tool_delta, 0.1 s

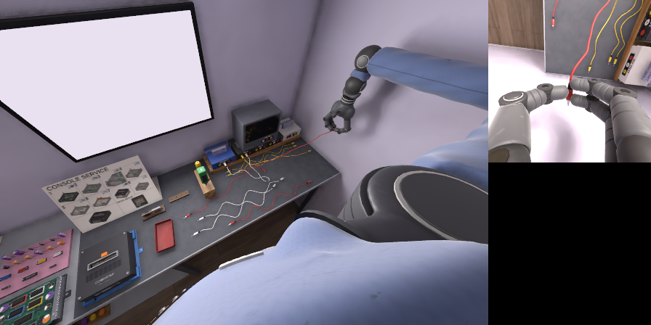R 497 603 705, 9 99 5, -52 0 85, 2, tips 0 -14 159, 15 10 160, -15 13 161. Base. Head -29 52. Camera 929, 0 79 62, 100 0 0

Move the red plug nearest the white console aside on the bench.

R499499496500500500498t500517488i500486491m500484490 B500500500
